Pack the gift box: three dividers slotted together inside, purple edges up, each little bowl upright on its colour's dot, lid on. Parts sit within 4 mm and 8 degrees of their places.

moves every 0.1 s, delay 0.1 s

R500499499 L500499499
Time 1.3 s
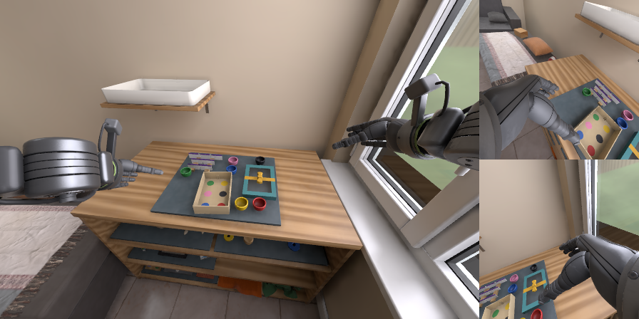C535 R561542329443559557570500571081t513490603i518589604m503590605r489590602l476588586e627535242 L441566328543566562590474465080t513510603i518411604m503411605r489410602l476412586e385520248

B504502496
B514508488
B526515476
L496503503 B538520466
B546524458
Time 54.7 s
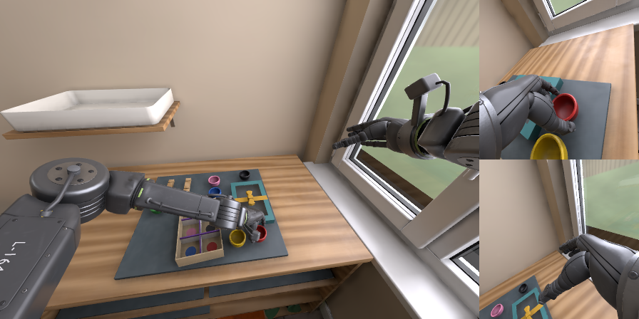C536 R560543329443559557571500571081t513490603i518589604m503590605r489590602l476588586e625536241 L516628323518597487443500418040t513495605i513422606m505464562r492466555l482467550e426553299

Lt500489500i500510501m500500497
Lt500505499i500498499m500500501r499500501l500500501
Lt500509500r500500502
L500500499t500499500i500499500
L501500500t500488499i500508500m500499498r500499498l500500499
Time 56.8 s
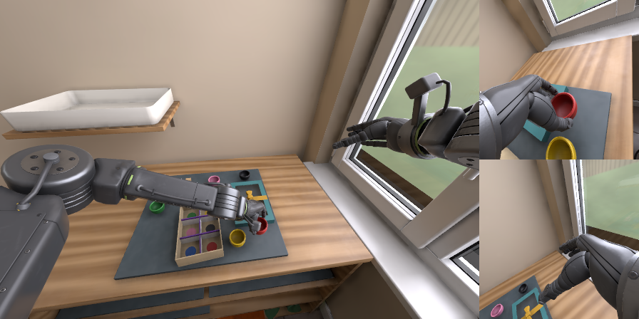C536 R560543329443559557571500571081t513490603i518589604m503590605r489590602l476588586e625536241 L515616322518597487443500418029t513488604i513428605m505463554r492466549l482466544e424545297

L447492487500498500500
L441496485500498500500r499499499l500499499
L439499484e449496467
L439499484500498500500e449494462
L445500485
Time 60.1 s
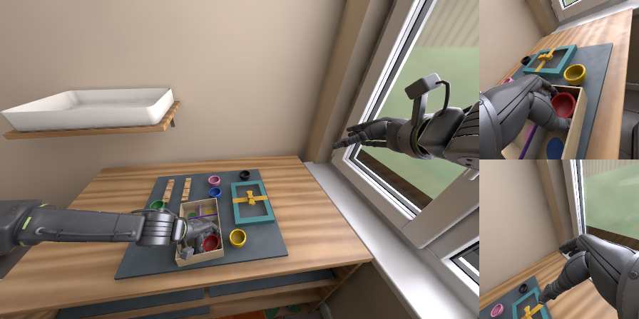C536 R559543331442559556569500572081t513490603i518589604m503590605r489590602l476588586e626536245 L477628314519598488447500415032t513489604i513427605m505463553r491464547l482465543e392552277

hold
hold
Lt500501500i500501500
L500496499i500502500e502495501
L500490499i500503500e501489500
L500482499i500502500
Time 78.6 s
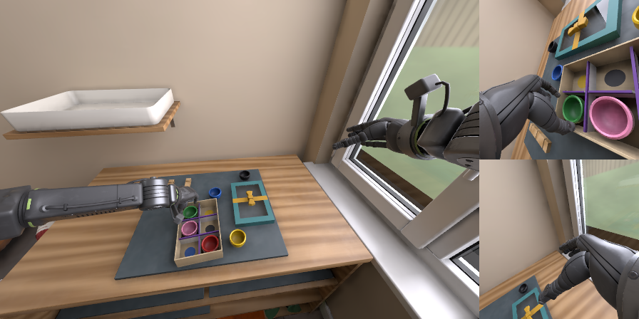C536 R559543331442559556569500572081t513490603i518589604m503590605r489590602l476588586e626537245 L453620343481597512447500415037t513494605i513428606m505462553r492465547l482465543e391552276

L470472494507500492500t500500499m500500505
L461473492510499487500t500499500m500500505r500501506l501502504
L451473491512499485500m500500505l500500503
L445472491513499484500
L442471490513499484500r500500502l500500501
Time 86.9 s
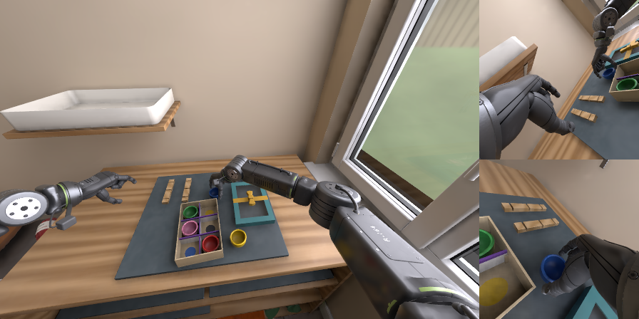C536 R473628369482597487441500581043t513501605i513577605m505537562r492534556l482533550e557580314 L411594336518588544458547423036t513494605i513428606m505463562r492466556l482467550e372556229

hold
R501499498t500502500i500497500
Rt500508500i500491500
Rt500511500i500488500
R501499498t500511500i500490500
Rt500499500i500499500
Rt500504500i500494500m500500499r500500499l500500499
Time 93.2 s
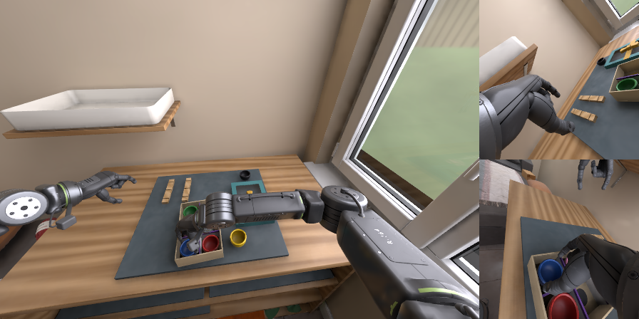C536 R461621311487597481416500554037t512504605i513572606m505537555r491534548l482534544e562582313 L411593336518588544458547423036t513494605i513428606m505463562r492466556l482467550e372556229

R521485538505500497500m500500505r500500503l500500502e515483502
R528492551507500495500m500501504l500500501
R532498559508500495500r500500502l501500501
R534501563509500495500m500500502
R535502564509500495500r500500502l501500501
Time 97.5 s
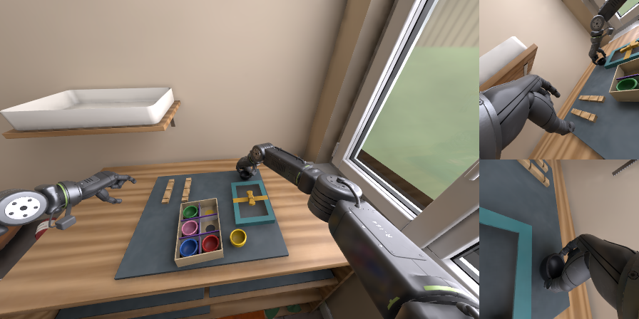C536 R505628399512597520415500553031t513509605i513568605m505536559r491534553l482533548e556575315 L411593336518588544458547423036t513494605i513428606m505463562r492466556l482467550e372556229

Rm500500497r500500498l500500498
hold
Rm500500497r500500498l500500498
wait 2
R501498499i502484498m500501499r500501498l500501498
R501491499
R501482498
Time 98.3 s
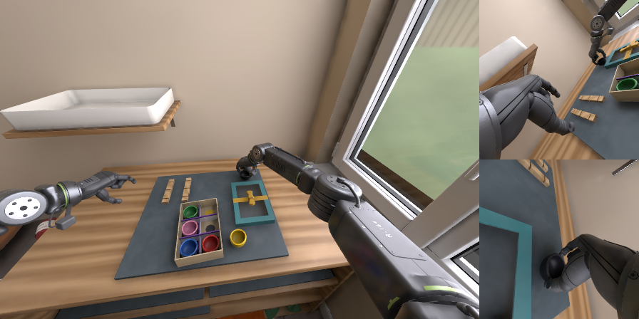C536 R505628399512597520415500553031t513509605i513568605m505537554r492534549l482534544e556575315 L411593336518588544458547422036t513494605i513428606m505463562r492466556l482467550e372556229

R501471498
R500463497m500501499r500501499l500501500e508480502
R497463490
R492469479
R485480465
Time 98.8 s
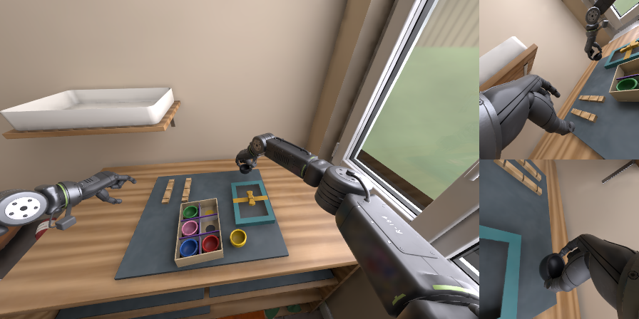C536 R505616397512597520415500553031t513509605i513568605m505538553r492535547l482535543e560570316 L411593336518588544458547423036t513494605i513428606m505463562r492466556l482467550e372556229

R480488453499499501500
R476495444
R473498440e520496496
R472499438
R472500437499499500500
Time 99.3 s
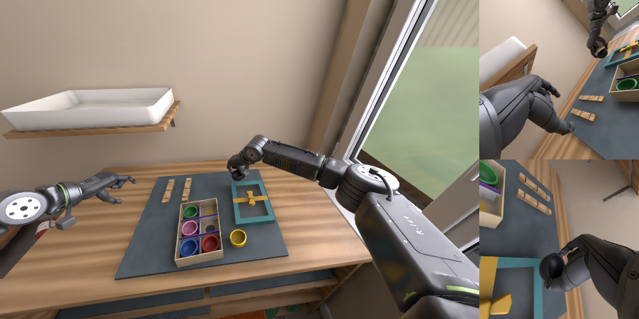C536 R496612378512597520415500552031t513509605i513568605m505538552r492535547l482535543e571567314 L411593336518588544458547423036t513494605i513428606m505463562r492466556l482467550e372556229

R472500437
R472500437
R471500437499499501500
R471500437
R471499438e484501504
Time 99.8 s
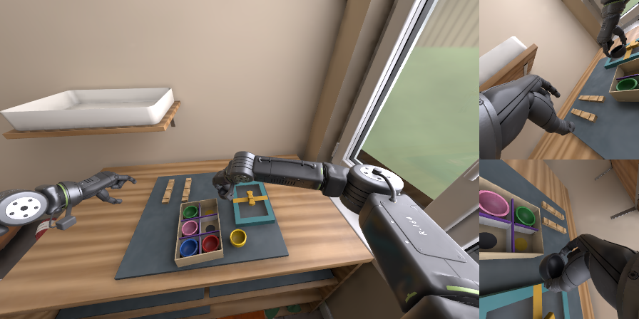C536 R484613353512597520414500551031t513509605i513568605m505538552r492535547l482535543e573567314 L411593336518588544458547423036t513494605i513428606m505463562r492466556l482467550e372556229

R473499441
R477499449500499500500
R482500459
R489502474
R495505486
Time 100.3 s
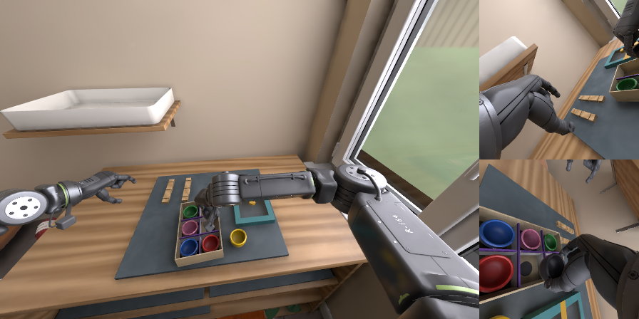C536 R475612332511597520414500551031t513509605i513568605m505538552r492535547l482535543e566568315 L411593336518588544458547422036t513494605i513428606m505463562r492466556l482467550e372556229

R499506495
R501505498499500500500
R501504499
hold
hold
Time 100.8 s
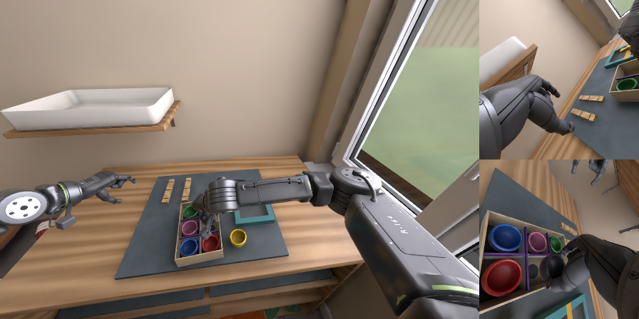C536 R474615330511598519414500551031t513509605i513568605m505538552r492535547l482535543e565569315 L411593336518588544458547423036t513494605i513428606m505463562r492466556l482467550e372556229

hold
hold
R501507498
R501514497501499500500
R501520497t502516498i500484498r500501499
R501522498
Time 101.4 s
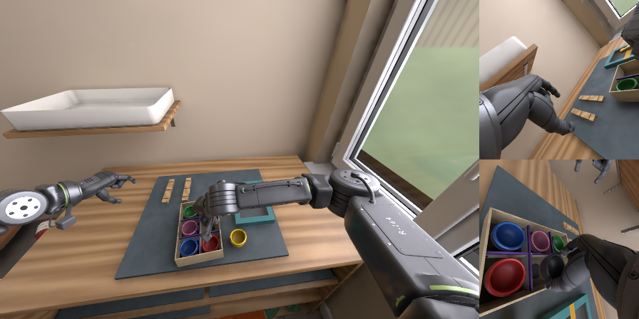C536 R474618329511597519414500550031t513509605i513568605m505538552r492535547l482535543e565571315 L411593336518588544458547422036t513494605i513428606m505463562r492466556l482467550e372556229

R501522499
R502521499
R501515499
R501508499
R501503499
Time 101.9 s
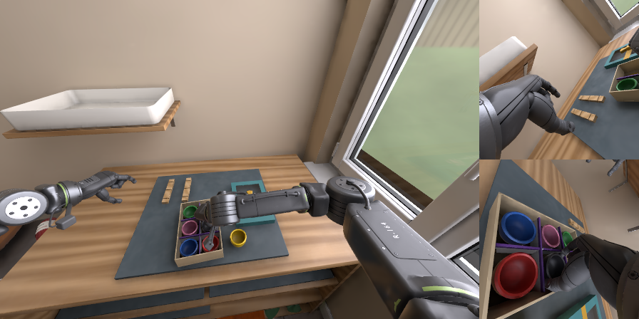C536 R474626329511597520413500550031t514509605i511568605m505538552r492536547l482535543e565576314 L411593336518588544458547422036t513494605i513428606m505463562r492466556l482467550e372556229

hold
Rt499515498
hold
hold
Rt500508499i501492499
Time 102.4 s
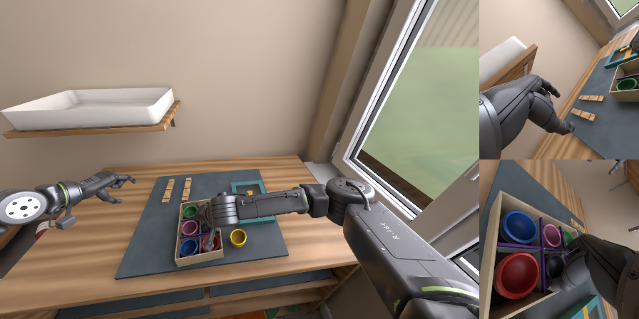C536 R474626329511597520413500550031t513509605i511568605m505538552r492536547l482535543e565577314 L411593336518588544458547423036t513494605i513428606m505463562r492466556l482467550e372556229

R501500499t501500500i500501500
Rt501499500
Rt501499500i500502500
Rt500498500i500502500
hold
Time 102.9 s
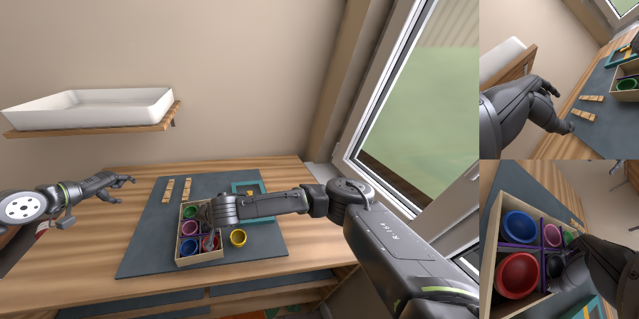C536 R474627329511597520413500550035t514507605i511571605m505538552r492536547l482535543e565577314 L411593336518588544458547423036t513494605i513428606m505463562r492466556l482467550e372556229

Rt500499500
Rm500499504r500499503l500498502
R501496500t499500500i501500500m500500505l500499502
R501490500m500500505r500498506l501498505
R501483499m500500505l500499503
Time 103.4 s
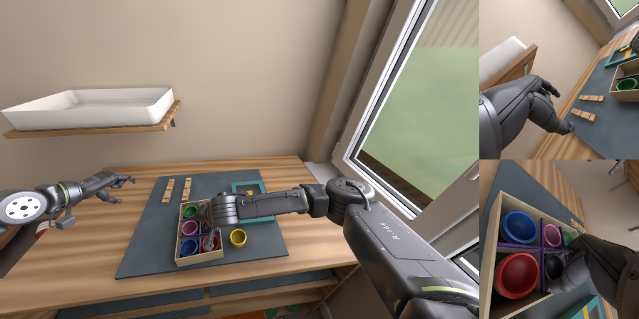C536 R474626329511597520413500550036t514506605i512572605m505538556r492535549l481534545e565577314 L411593336518588544458547423036t513494605i513428606m505463562r492466556l482467550e372556229

R501477499m500499504r500500503e500485503
R505476497m500499504r500500503l500500501
R514478494l501500503
R525485490500501500500
R537493486
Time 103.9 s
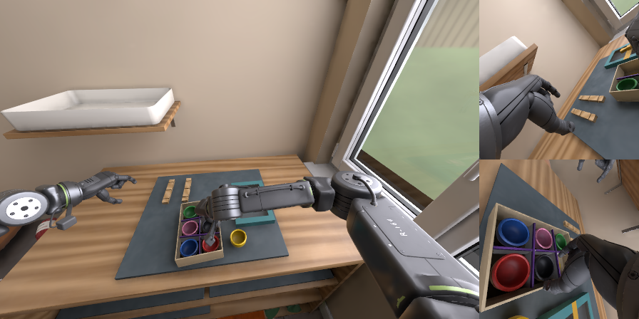C536 R476618328511597520413500550035t513506605i512572605m505537562r492534555l482533549e566572315 L411594336518588544458547423036t513494605i513428606m505463562r492466556l482467550e372556229

R545500482500502500500
R549504480499502500500
R546506481499502500500
R539505484e536498484
R528504489
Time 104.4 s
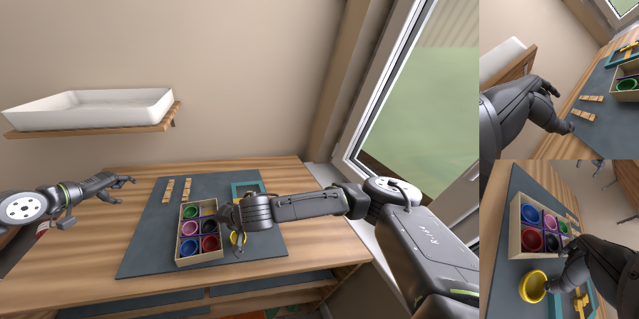C536 R493618322511597519415499552035t513506605i512572605m505537562r492534555l482533550e582572310 L411594336518588544458547423036t513494605i513428606m505463562r492466556l482467550e372556229

R517502493
hold
R504500498
hold
R501500499
hold
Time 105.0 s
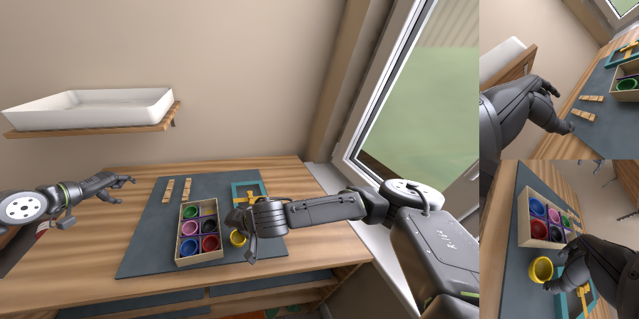C536 R499619320511598519415500552035t513506605i512572605m505537562r492534555l482533550e589571307 L411593336518588544458547423036t513494605i513428606m505463562r492466556l482467550e372556229

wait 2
R499508499500501500500t499497500i500503500
R498516499t499495500i500505500
R499523499
R500524499
R501518499t500499500
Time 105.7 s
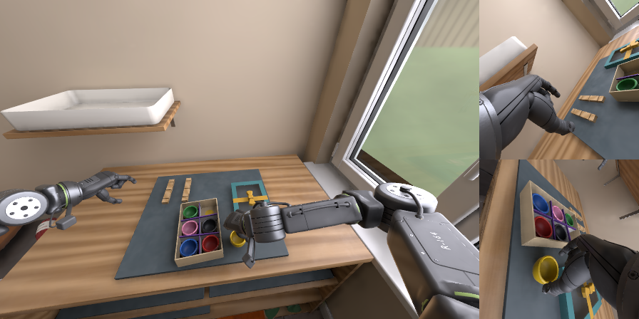C536 R498624320512598519415500553042t512502605i512576605m505537562r492534555l482533550e588574307 L411593336518588544458547422036t513494605i513428606m505463562r492466556l482467550e372556229

R501510499501500500500
R501505499
hold
hold
hold
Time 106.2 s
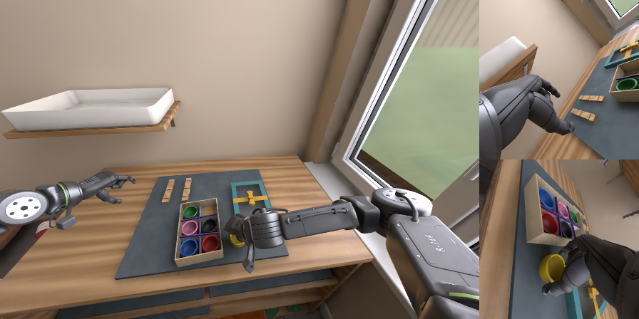C536 R498628320512597519415500553043t512501605i512577605m505537562r492534555l482533550e588577306 L411593336518588544458547423036t513494605i513428606m505463562r492466556l482467550e372556229

hold
R502499499t500505500i500494500
Rt500511500i500489500
Rt500511500i500488500
Rt500510500i500495500
Rt501501500i501497500
Rt501506500i501491499m500500498r500500499l500500498
